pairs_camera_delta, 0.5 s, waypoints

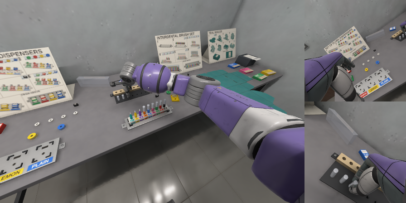R -155 -46 635, 0 71 70, -42 -64 64, 2, tips 15 34 125, 16 59 126, 6 43 74, -10 40 66. L -439 80 87, 0 71 70, 43 63 -64, 96, tips 15 12 123, 21 -106 124, 4 -106 125, -13 -107 122. Base. Head -25 45. Camera 441, 0 -71 -70

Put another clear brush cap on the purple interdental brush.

R: position x=+0 y=-7 z=-7 grip=-2 thumb thumb_x=+1 thumb_y=+10 thumb_z=-3 index index_x=+1 index_y=-9 index_z=-3 middle middle_x=+0 middle_y=+0 middle_z=-4 ring ring_x=+0 ring_y=+0 ring_z=-4 | L: position x=+0 y=+0 z=+0 | base forward=+0 left=+0 turn_left=+0.0 | head pan=+0.1 tilt=+0.0
